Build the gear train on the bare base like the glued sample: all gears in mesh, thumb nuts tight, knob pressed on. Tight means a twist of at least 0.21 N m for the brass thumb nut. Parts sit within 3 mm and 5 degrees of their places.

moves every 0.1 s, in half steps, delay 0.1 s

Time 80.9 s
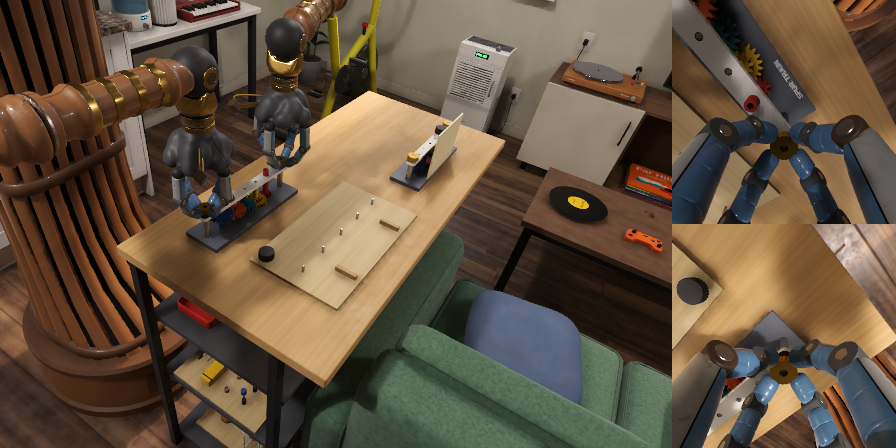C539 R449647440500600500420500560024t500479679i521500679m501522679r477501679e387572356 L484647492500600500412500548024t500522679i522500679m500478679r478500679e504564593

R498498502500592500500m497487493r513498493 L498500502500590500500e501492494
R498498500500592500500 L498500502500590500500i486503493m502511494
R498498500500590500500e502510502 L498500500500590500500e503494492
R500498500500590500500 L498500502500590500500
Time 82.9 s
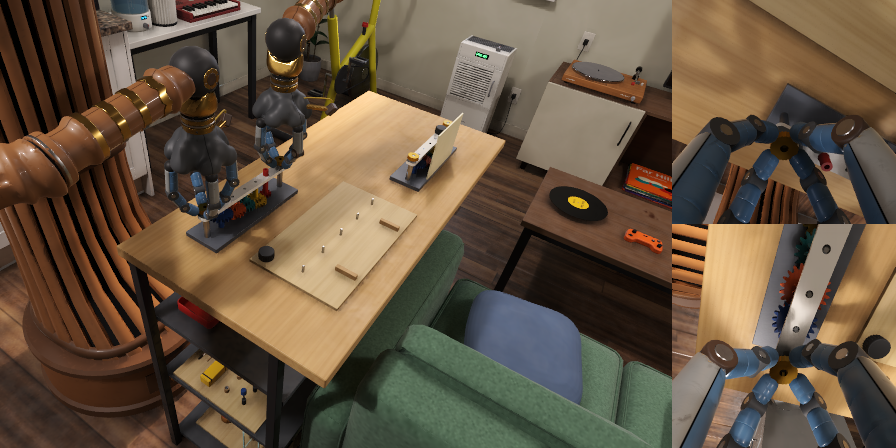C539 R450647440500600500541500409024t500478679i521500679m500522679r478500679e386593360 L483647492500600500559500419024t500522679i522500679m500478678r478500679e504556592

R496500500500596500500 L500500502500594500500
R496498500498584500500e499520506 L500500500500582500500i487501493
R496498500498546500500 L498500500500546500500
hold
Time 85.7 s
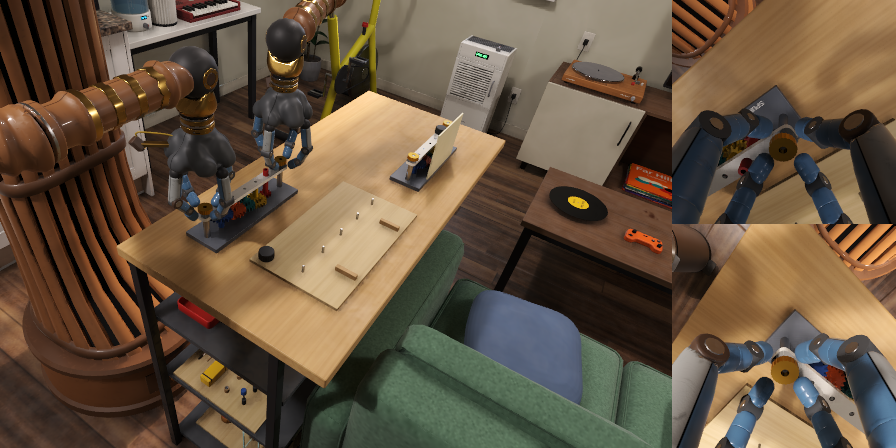C539 R449647440500600500552500585039t500470679i529500679m500529679r471500679e387575357 L484648492500600500532500595039t500530679i530501679m500471679r471500679e504560593

R498498500500406500500 L498498500500408500500
R498498500500406500500 L498498500500406500500e500508498
R498500500500406500500e504492500 L498500500500406500500
R498498500500406498500 L498496500498406500500
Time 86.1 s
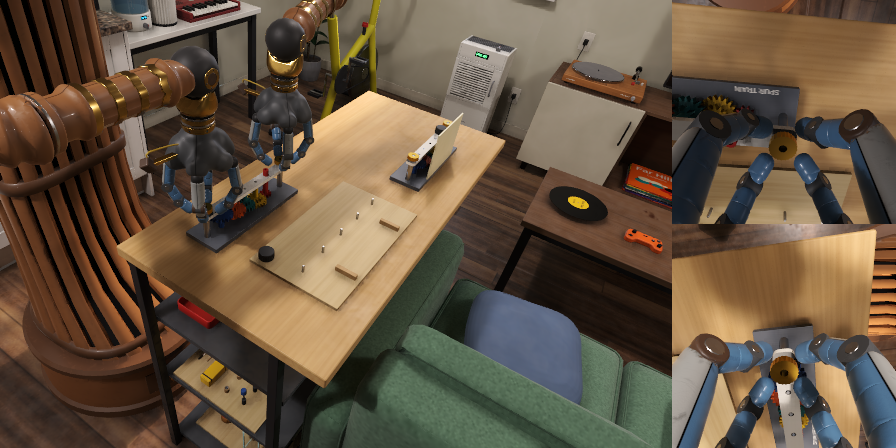C539 R449647440500600500482500598039t500470679i529500679m500529679r471500679e387572357 L484648492500600500461500592039t500530679i530501679m500471679r471500679e504562593

R498496500500408498500e500482500 L498496502498406500500
R496500502500408500500 L496500502500406500500
R498498502500406500500 L498500500500406500500e502510496
R498500500500406500500 L498500500500406500500
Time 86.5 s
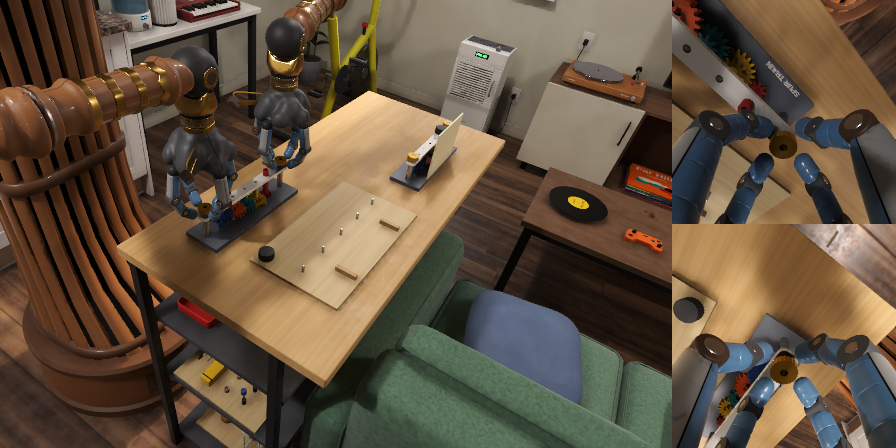C539 R449647440500600500421500562039t500470679i529500679m500529679r471500679e388568357 L484647492500600500410500543039t500530679i530501679m500471679r471500679e504564594

R498498500500406500500 L498498502500406500500e500508498
R498498500500406500500 L498498502500406498500
R498498500500406500500e502486500 L498498500500408498500
R498498500500406500500 L498498500500408500500
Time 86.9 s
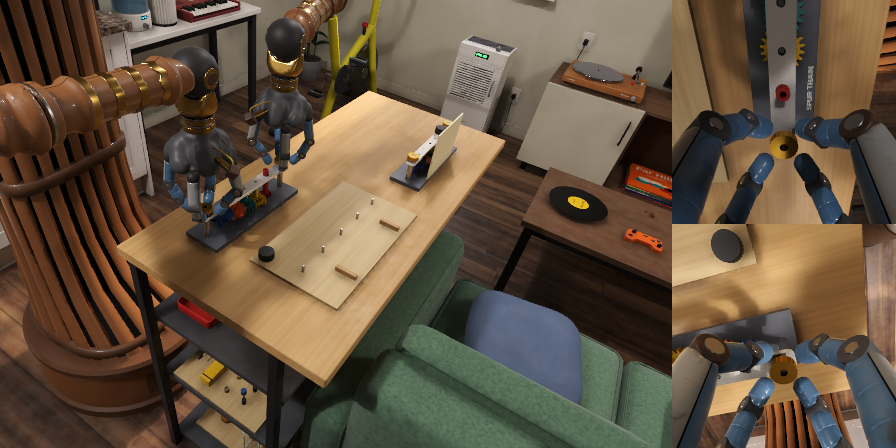C539 R450647440500600500400500494039t500470679i529500679m500529679r471500679e388567357 L484647492500600500404500472039t500530679i530501679m500471679r471500679e504566594

R498498502500406500500 L498498500500406500500e500516498
R498500502500422500500 L498500500498420500500
R498500500500460500500 L498500500498458500500
hold
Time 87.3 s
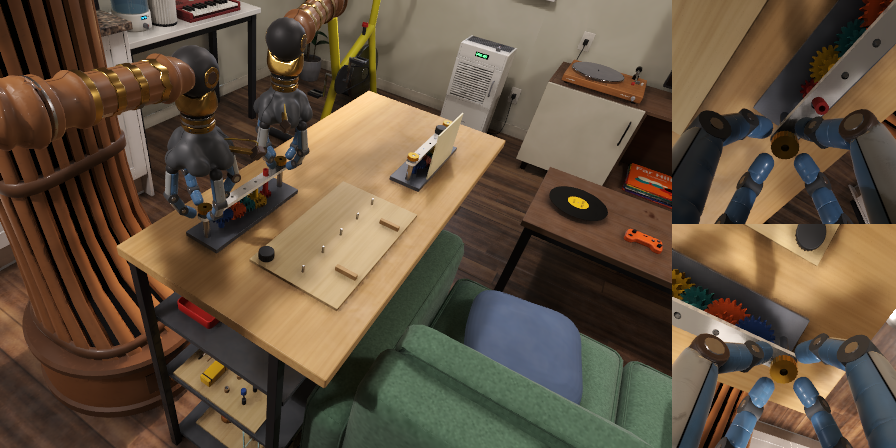C539 R450647440500600500426500432039t500470679i529500679m500529679r471500679e388564357 L484647492500600500443500418039t500530679i530501679m500471679r471500679e503569594

hold
R498498500500500500500t500503500i499500501m500498500r502500500 Lt500498500i498499500m500501500r502500500
Rt500506500i496500501m500494500r506500500 Lt500494500i494499500m500505500r505500500
Rt500506500i495500500
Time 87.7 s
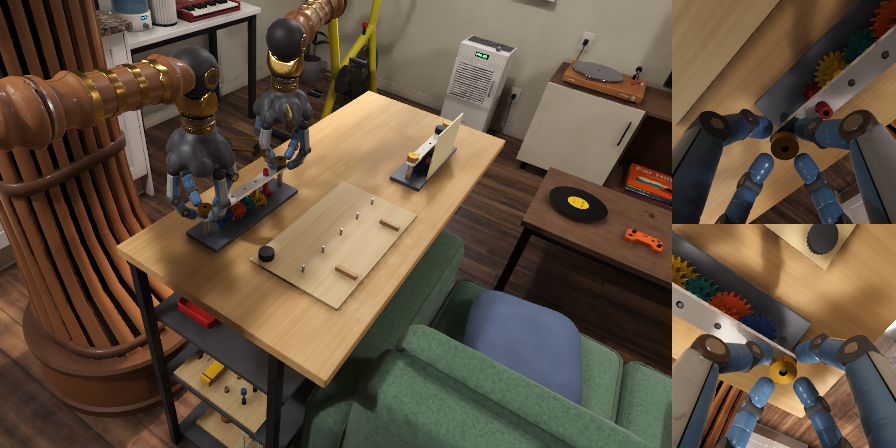C539 R450647440500600500430500429036t500472679i529500679m500528679r472500679e388564357 L484647492500600500447500415037t500528679i529500679m500471679r471500679e503569594

Rt500506499i494500499m500494499r506500499 Lt500494500i494500500m500505500r505500500
Rt500506499i494500499m500494499r506500499 Lt500494500i494500500m500505500r505500500
Rt500501500i495500500m500494500r501500500 Lt500500499i494500500m500505500r505500500
R496500500500502498500t500500499i495500500m500500499 L498498502502502498500i498500499m500505500r501500499
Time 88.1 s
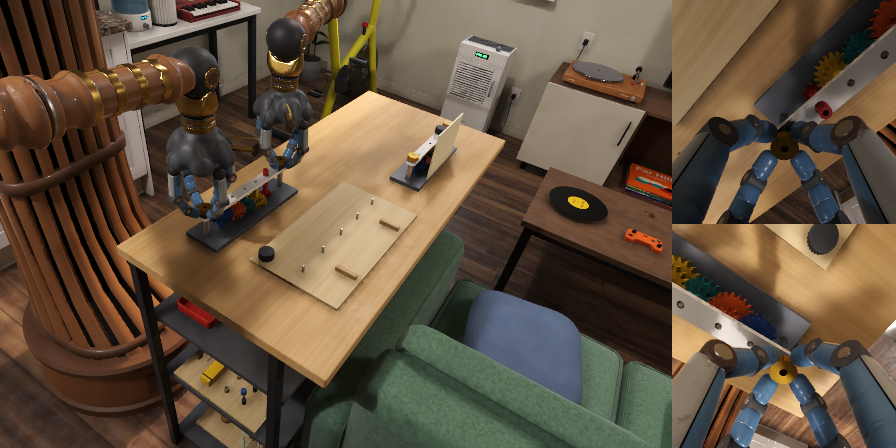C539 R450647440500600500430500429026t500477680i523500679m500523679r477500680e388564357 L484647492500600500446499416026t500523680i523500680m500477679r476500680e503569594

R498500500500532498500t500505498i496500498m500495497r506500497 L498500502502532498500t500494498i495500497m500504498r505500498e503492492
R498500500500570500500t500509496i493500495m500491495r511500495 L496500500500570500500t500490496i490500494m500507495r509500495
R498500502500590500500t500510496i490501494m500488495r513499494e500510500 L496498500500590502500t500488495i486501493m500510493r513499493e502488498
R498500502500594500500t500510495i489501494m500488494r514499493 L498498502500594500500m500512493
